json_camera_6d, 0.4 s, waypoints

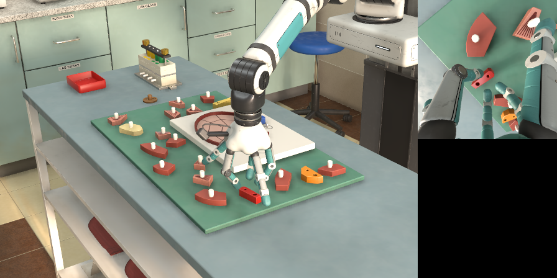R 85 93 1438, 1 89 46, 81 -28 51, 35, tips 0 -26 146, 110 -35 132, 15 20 146, -15 21 146, -113 -37 129. Base. Camera 1586, -4 -91 -42
{"arm": {"position": [0.085, 0.093, 1.438], "rotation": [-0.580, -0.370, 0.726, 0.814, -0.276, 0.510], "gripper": 0.035, "thumb": [0.000, -0.026, 0.146], "index": [0.110, -0.035, 0.132], "middle": [0.015, 0.020, 0.146], "ring": [-0.015, 0.021, 0.146], "little": [-0.113, -0.037, 0.129]}, "base": [0.000, 0.000, 0.000]}

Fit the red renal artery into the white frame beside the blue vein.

{"arm": {"position": [0.085, 0.093, 1.440], "rotation": [-0.580, -0.370, 0.726, 0.815, -0.276, 0.510], "gripper": 0.035, "thumb": [0.000, -0.026, 0.146], "index": [0.113, -0.036, 0.129], "middle": [0.015, 0.020, 0.146], "ring": [-0.015, 0.021, 0.146], "little": [-0.113, -0.037, 0.129]}, "base": [0.000, 0.000, 0.000]}
